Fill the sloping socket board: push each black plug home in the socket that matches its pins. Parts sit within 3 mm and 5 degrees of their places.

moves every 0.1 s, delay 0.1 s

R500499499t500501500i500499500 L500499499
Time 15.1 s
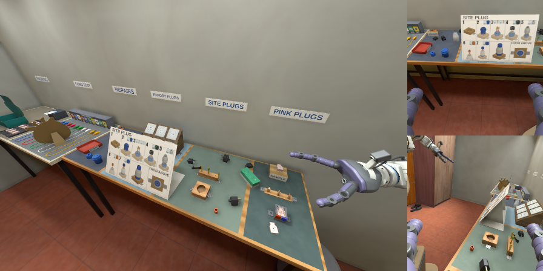C533 R571575314401511509507489599126t500426646i500574647e640569248 L363566273524550583596501472126t500575646i500426647e375559178

R497495506498501496500t500512500i500488500
R492490517494503489500
R492486526494507485500t500510499i500490499
R495483531499510486500t500507499i500490499
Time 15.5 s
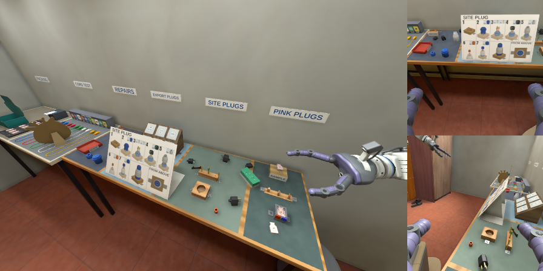C533 R569573320403523512510494599107t500438646i500561647e641561253 L363566273524550583596501472126t500575646i500426647e375559178

R499481533504512488500t500506500i500489500
R505477531511513485500t500505500i500488500
R511471530518514480500t500506500i500488500
R514485527506513483500t500507500i500488500
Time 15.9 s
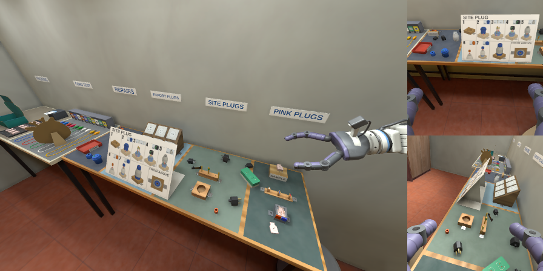C533 R570565334414540532524476594085t500446646i500547647e641553258 L363566272524550583596501472126t500575646i500426647e375559178

R512508525486511490500t500508500i500495500
R507521520476509496500t500508500i500495500e482500543
R503520512478505500500t500508500i500496500e487493529
R502512504486503501500t500508500
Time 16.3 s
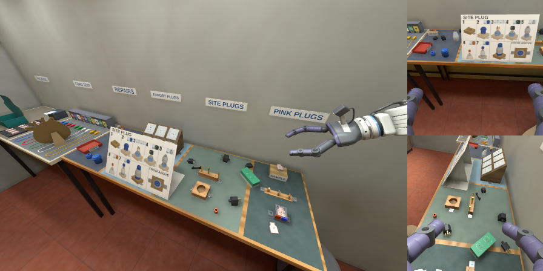C533 R574571342422555531534496594067t500456646i500540647e635553272 L363566272524550583596501472126t500575646i500426647e375559177

Rt500502500i500491499
Rt500501500i500499500
Rt500508499i500490499
Rt500503500i500503500
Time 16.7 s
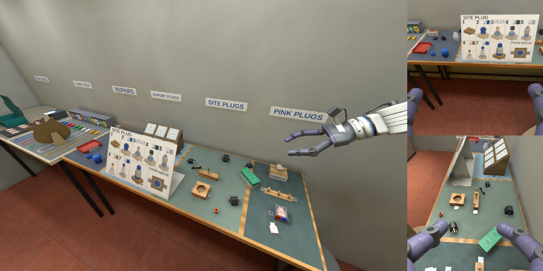C533 R574572343422556529535501594056t500461646i500534646e634553274 L363566272524550583596501472126t500575646i500426647e375559177

hold
hold
R500498498
hold
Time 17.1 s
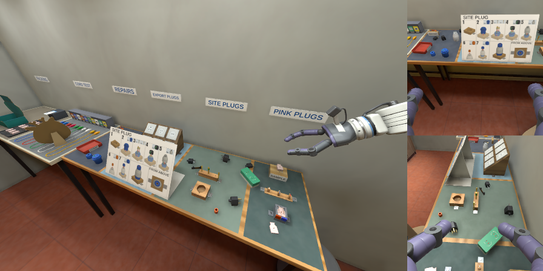C533 R574572343422556529535501594058t500462646i500537646e634553274 L363566272524550583596501472126t500575646i500426647e375559177

R500498499
hold
hold
B502501502
B509503509
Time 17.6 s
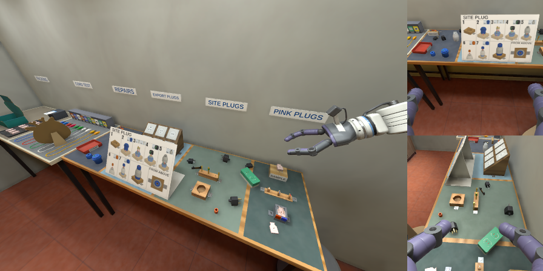C533 R574572343422556529535501594058t500462646i500537646e634553274 L363566272524550583596501472126t500575646i500426647e375559178

B521508521
B531512531
B535513535
B532512532
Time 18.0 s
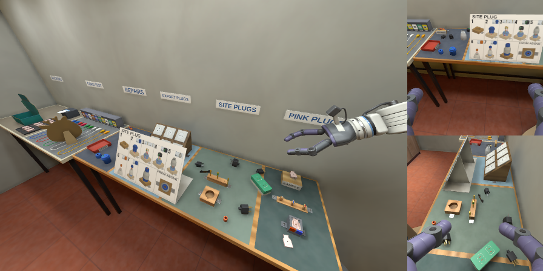C533 R574572343422556529535501594058t500462646i500537646e634553274 L363566273524550583596501472126t500575646i500426647e375559178

B522508523
B510504511
hold
R502498497500500500500
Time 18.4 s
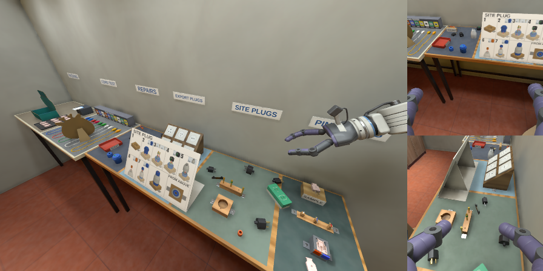C533 R574571342422556529535501594058t500462646i500537646e635552272 L363566272524550583596500472126t500575646i500426647e376559176

hold
hold
hold
R501499498
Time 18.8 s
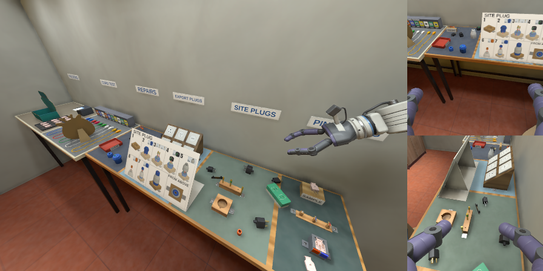C533 R574572343422556528535501594058t500462646i500537646e634552274 L363566272524550583596500472126t500575646i500426647e375559177

hold
hold
hold
R496509508501498494500e494494511
R493520518503496488500e488490522
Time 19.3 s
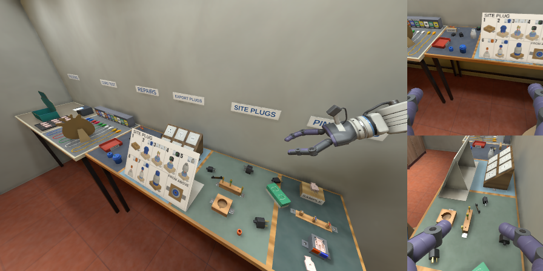C533 R574572343423557528535501594058t500462646i500537646e634552275 L363566272524550583596501472126t500575646i500426647e375559178

R490530528504495483500e481487530
R489537533503495481500e474486532
R489542535502497482500e473486532
R491545534501501484500e474491527
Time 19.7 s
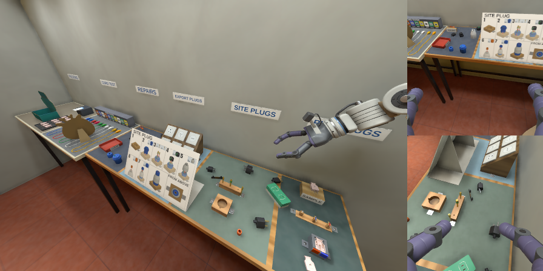C533 R570586354436572525527490596059t500462646i500537646e624546288 L363566272524550583596501472126t500575646i500426647e375559177

R494548532499505488500e475499523
R496549529498509492500e477508521
R500549525496514498500e480521516
R502546521495517503500
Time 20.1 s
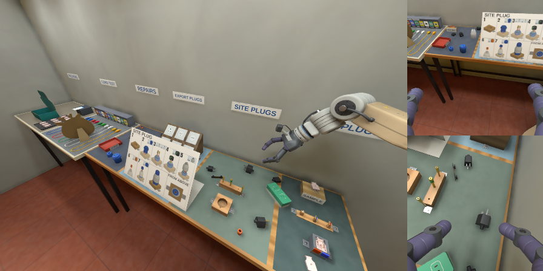C533 R568606367449582527532489594059t500462646i500537646e615548296 L363565272524550583596500472126t500575646i500426647e375558177

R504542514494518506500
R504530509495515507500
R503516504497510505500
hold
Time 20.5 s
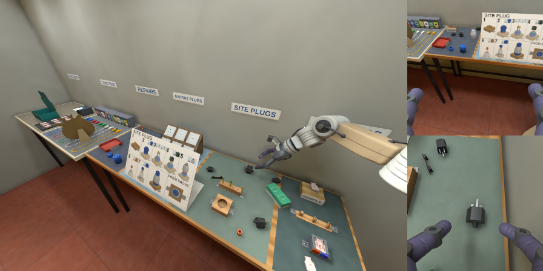C533 R569621373450581531551498586059t500462646i500537646e611556297 L363566272524550583596501472126t500575646i500426647e375559177

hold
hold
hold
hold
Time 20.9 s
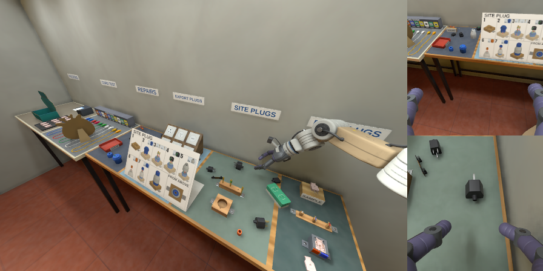C533 R570622374449580532554500584059t500462646i500537646e612557297 L363566272524550583596501472126t500575646i500426647e375559177

R487497499502509502500t500491500i500508500
R475494498503517504500
R470492498503521505500t500494500
R473492500503519506500
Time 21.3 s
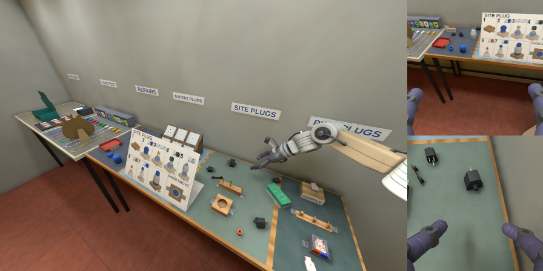C533 R563621374453578542566500575073t500454646i500544646e616562293 L363566272524550583596501472126t500575646i500426647e375559177

R472493500503518506500
R470493499504518506500e489534497
R464496499507520509500e476560491
R462501498509522511500e469569484
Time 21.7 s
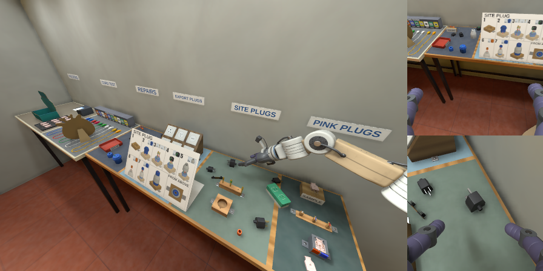C533 R552618374458572555581503558074t500454646i500545646e614569292 L363566272524550583596501472126t500575646i500426647e375559177

R486504501505510505500e478543488
R520508507499490494500e495504501
R538508510495479489500
R536505508494481491500
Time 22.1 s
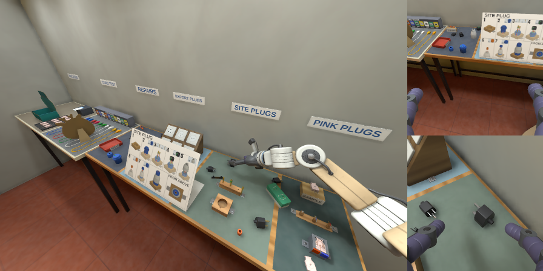C533 R547620376462567563587504549074t500454646i500545646e607585289 L363566272524550583596500472126t500575646i500426647e376559177

R521502504496489495500
hold
hold
R501499498499500500500
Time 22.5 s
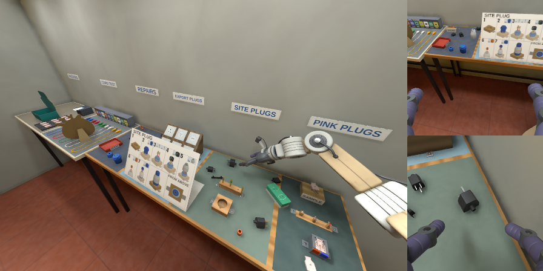C533 R556622378457574552577500564074t500454646i500545646e608578293 L363566272524550583596501472126t500575646i500426647e375559177

hold
hold
R501493496507499506500t500501500i500499500
R502486491513497514500
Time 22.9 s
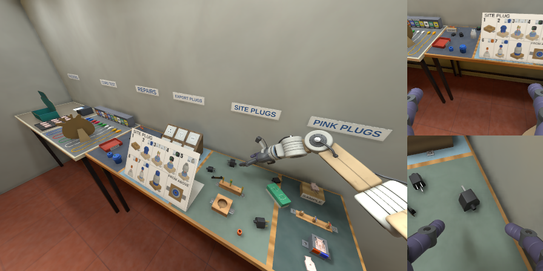C533 R556622378457574552577500564074t500454646i500545646e609579291 L363566272524550583596500472126t500575646i500426647e375559177

R504481484520496520500
R504477479525497524500
R506477470528501525500
R509478463528506523500
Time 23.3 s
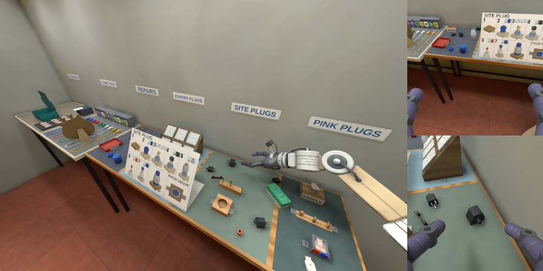C533 R556615373440547564574503567073t500455646i500545646e618588276 L363566272524550583596501472126t500575646i500426647e375559177

R513485454523514517500
R516491445516522513500
R516494443505529509500
R515496444497532506500
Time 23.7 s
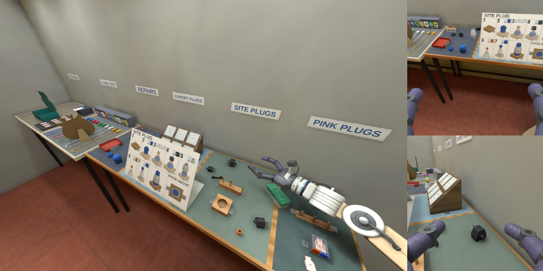C533 R562608353450509586586503550073t500455646i500545646e619603237 L363566272524550583596501472126t500575646i500426647e375559178

R516500446498530503500
R517505452503525500500
R515507465509516497500
R512506479512508495500
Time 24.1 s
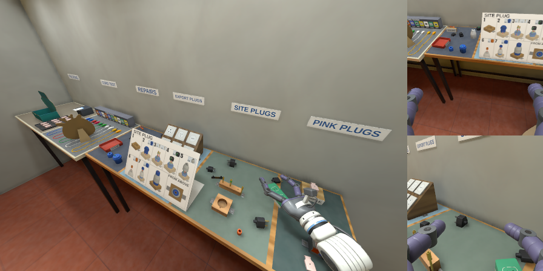C533 R568608335482509598598506518073t500455646i500544646e605609215 L363566273524550583596500472126t500575646i500426647e375559178

R507505489509503496500
hold
R501500499
R501499500
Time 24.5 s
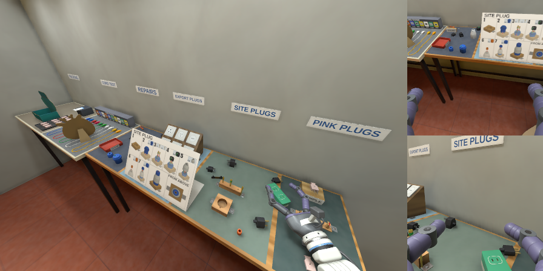C533 R571610329489498599599500511073t500455646i500544646e599608207 L363566273524550583596501472126t500575646i500426647e375559178

hold
hold
hold
R502500501
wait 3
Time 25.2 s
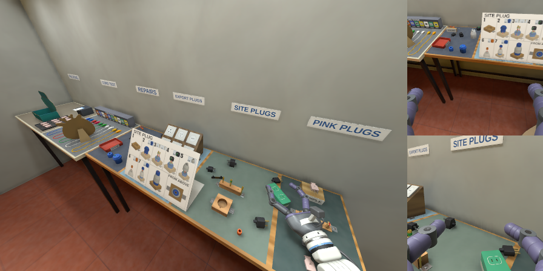C533 R572610329489498599599500511073t500455646i500544646e599608207 L363566273524550583596501472126t500575646i500426647e375559178

R501498499 L501497500
R501494499e499496500 L501494499e502492497
R501489500e497491500 L501489499e503484494
R500484500e496486499 L501484499e503478493
R500481500e496482499 L501480500e502475494
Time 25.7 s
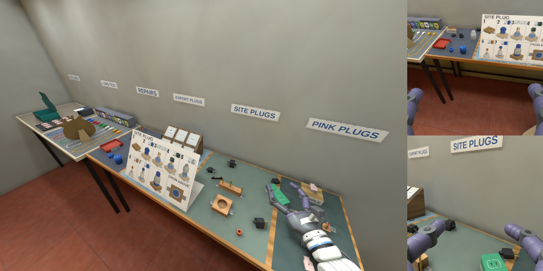C533 R572609330489498599599500511073t500455646i500544646e598609207 L363566273524550583596501472126t500575646i500426647e376558177

R501476500e497480499 L501475500e502472495
R501473500e498480499 L501472499e501471496
R501474499e498480499 L501473499e501473497
R501476499e498479499 L501475500e501475497
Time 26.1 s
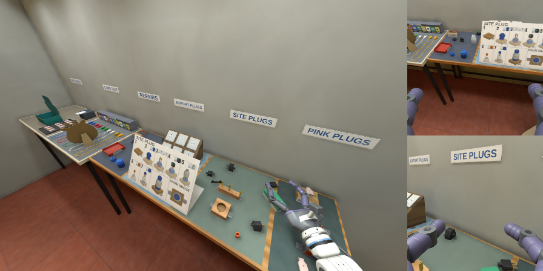C533 R571608331489498599599500511073t500455646i500544646e597609208 L363564274524550583596500472126t500575646i500426647e376554177

R501477500e498479499 L501477500e501476497
R501477500e498479500 L501477500e501476497
R501477500e498480500 L501476500e501476497
R501479500e498480500 L501478500e501477498
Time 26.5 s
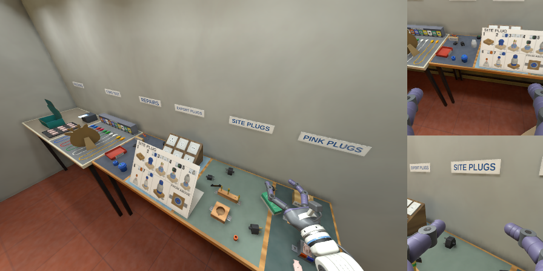C533 R571608332489498599599500511073t500455646i500544646e596611209 L363564275524550583596501472126t500575646i500426647e376554177

R501478500e498480500 L501477499e501477498
R501479500e498480500 L501478499e501477498
R501477500e499479500 L501476500e501476498
R501479500e498479500 L502478500e501477498
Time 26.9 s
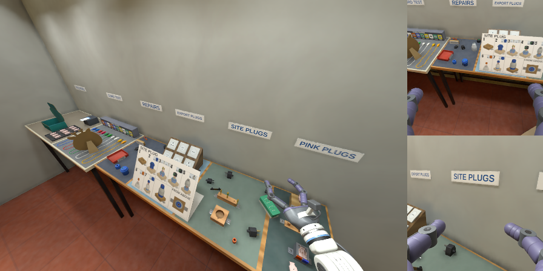C532 R571608333489498599599500511073t500455646i500544646e595610210 L363564276524550583596500472126t500575646i500426647e376552177

R501478500e498479499 L502477500e501476498
R501478499e498479499 L501476500e501476498
R501478499e498479499 L501477500e501476498
R501478500e498479500 L501478500e501477498
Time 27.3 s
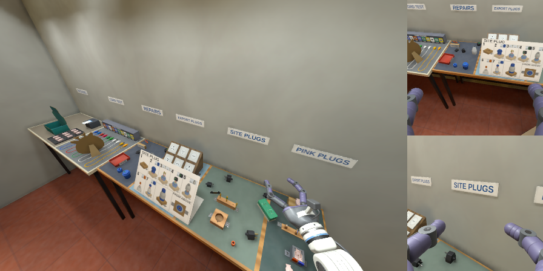C532 R571608333489498599599500511073t500455646i500544646e595611210 L363564277524550583596501472126t500575646i500426647e376551177

R501478500e498479500 L501478500e501477498
R501479500e498479500 L501478500e501477499
R501479500e498479500 L501478500e501476498
R501477500e498479500 L501476500e501475498
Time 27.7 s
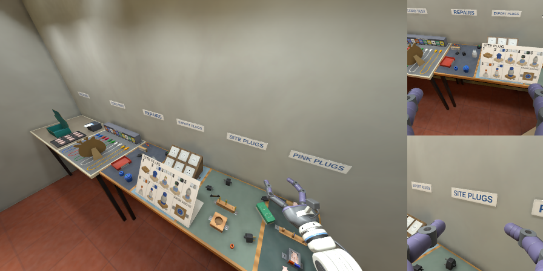C532 R571608334489498599599500511073t500455646i500544646e594611210 L362565277524550583596501472126t500575646i500426647e377550177

R501478500e498479500 L502476500e501475499
R501478500e498479499 L502476500e501475499
R501479500e497479499 L501479500e501476498
R501482500e496479499 L501482500e502477498
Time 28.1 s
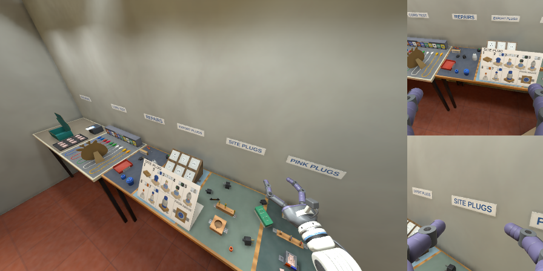C532 R571608334489498599599500511073t500455646i500544646e593611210 L362565278524550583596501472126t500575646i500426647e377548176

R502488500e496483499 L501488500e502482498
R501493500e497491499 L501492500e502488498
R501498500
hold
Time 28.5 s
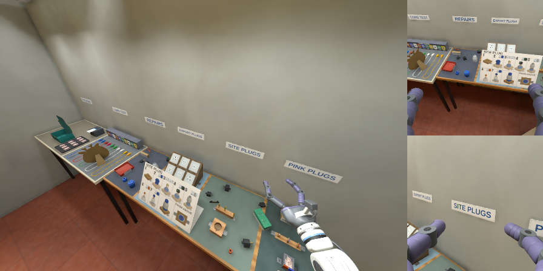C532 R571610334489498599599500511073t500455646i500544646e592611210 L362567278524550583596501472126t500575646i500426647e378548176

hold
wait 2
B502501500
B507505500
B515511500
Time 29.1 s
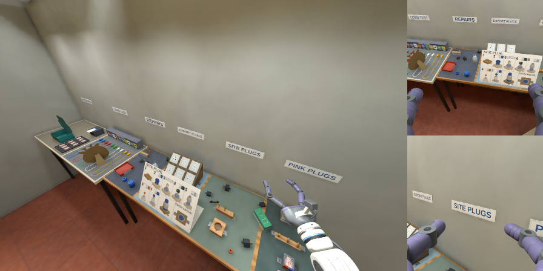C532 R571610335489498599599500511073t500455646i500544646e591612211 L362566278524550583596501472126t500575646i500426647e377548177

B523517500
B531522500
B538526500
B545531500
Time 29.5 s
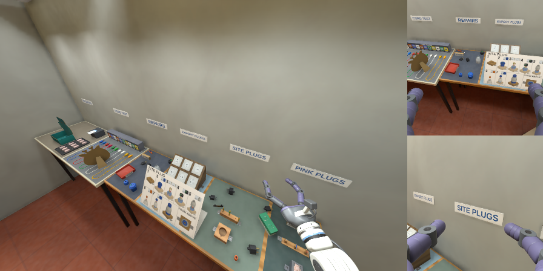C532 R571610335489498599599500511073t500455646i500544646e591612211 L362566278524550583596501472126t500575646i500426647e377548177

B548534500
B552537499
B555538499
B558541500
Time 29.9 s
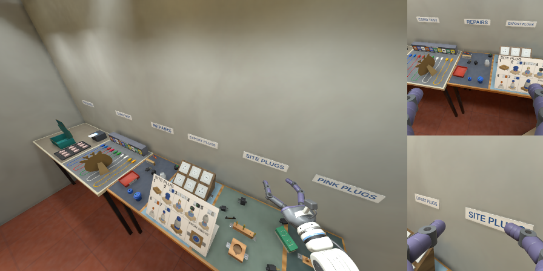C532 R571610335489498599599500511073t500455646i500544646e589612213 L362566278524550583596501472126t500575646i500426647e375548179

B557540500
B556540500
B554538500
B549535500
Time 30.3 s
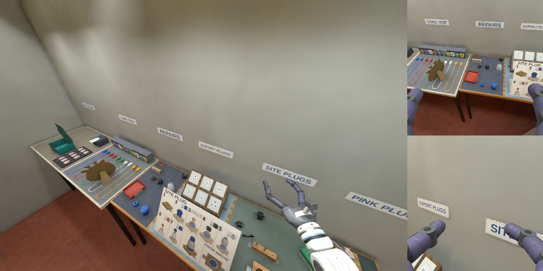C533 R571610334489498599599500511073t500455646i500544646e590611212 L362566278524550583596500472126t500575646i500426647e375548178

B544531499
B539528499
B532522500
B525517500
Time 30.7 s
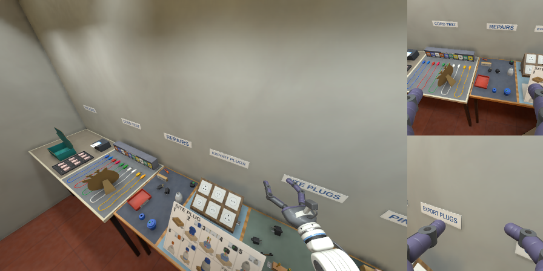C533 R571610334489498599599500511073t500455646i500544646e591611211 L363566278524550583596500472126t500575646i500426647e377548176

B517512500
B509506500
hold
hold
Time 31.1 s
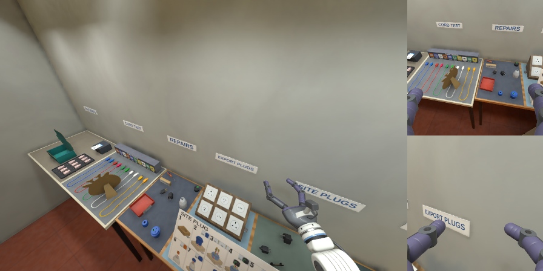C533 R572610334489498599599500511073t500455646i500544646e593611209 L363566277524550583596500472126t500575646i500426647e379548175

hold
hold
R496512501495501493500t500499500i500501500
R494526502489503484500
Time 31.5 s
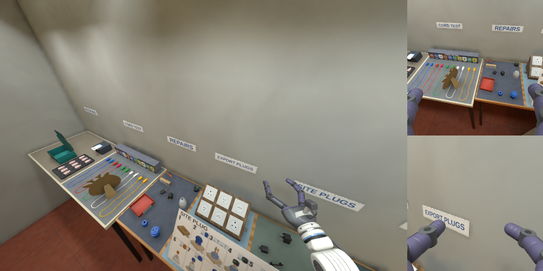C532 R571610335489499599599499511073t500455646i500544646e591612210 L362566278524550583596501472126t500575646i500426647e377548176

R493538503483504477500
R492546503479504473500
R494552503477501471500
R498554503477498471500
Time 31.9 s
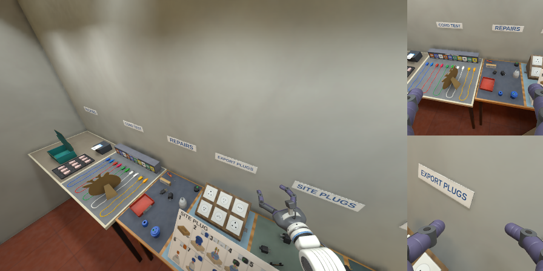C532 R568628336498526597594468510074t500454646i500545646e581615214 L362566278524550583596501472126t500575646i500426647e378548176

R506555503478494473500
R513554503478490475500
R520553501477487477500
R524550498475485479500
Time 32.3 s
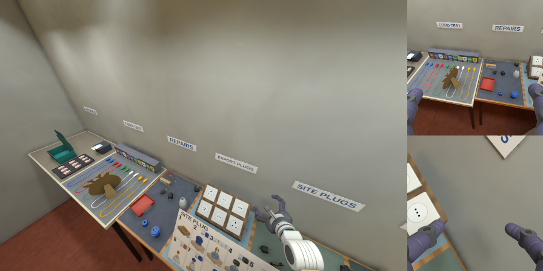C533 R571652336504553585574441533074t500454646i500545646e583618222 L363566278524550583596501472126t500575646i500426647e378548175

R524544493473487480500
R522539489471489479500e521500531
R518533485470490479500e518499535
R519529484469489480500
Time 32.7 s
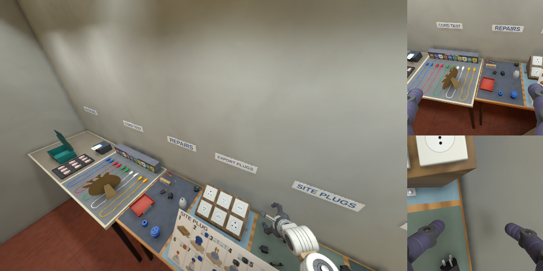C533 R580671332511579560547443568074t500454646i500545646e592618235 L362566278524550583596501472126t500575646i500426647e378548175

R524524485469486483500
R530519488469483487500
R534513491470480492500
R535510493472479496500
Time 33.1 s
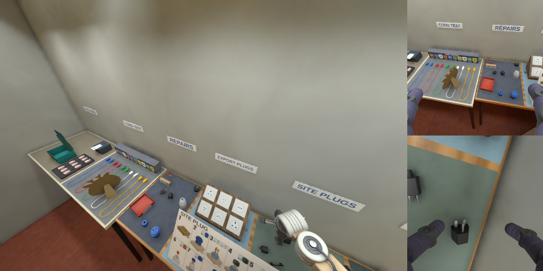C533 R590681326522594526518470594074t500454646i500545646e590618247 L362566278524550583596501472126t500575646i500426647e378548175

R530507495477482499500
R523503497484487500500
R513500499491493500500
hold
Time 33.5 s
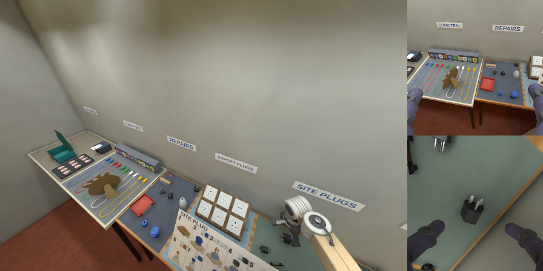C533 R601684324521598502495499600074t500454646i500545646e588617256 L362566278524550583596500472126t500575646i500426647e378548175

R501499499
hold
hold
hold
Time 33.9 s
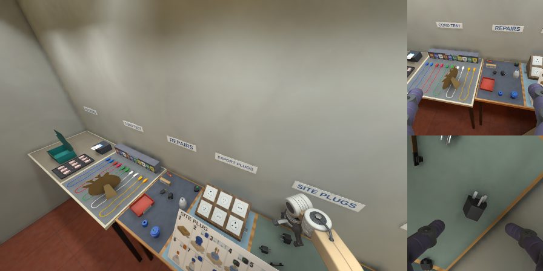C533 R602684324521598501494500600074t500454646i500545646e588617256 L362566278524550583596500472126t500575646i500426647e378548175

R503512499t500505500i500494500
R505526499
R506533499t500505500
R506531499t500505500i500495500
